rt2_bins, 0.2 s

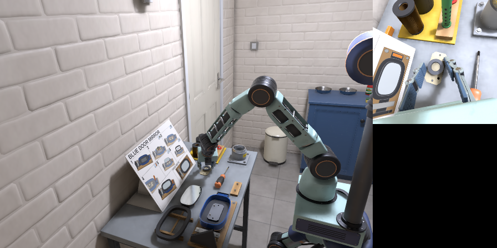R 560 -128 835, 27 -51 -82, -89 -46 0, 53. Base. Camera 107 967 1601, 42 -82 -40, -90 -43 -6

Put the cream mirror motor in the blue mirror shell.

0 128 128 128 128 128 128 188 128 128 128
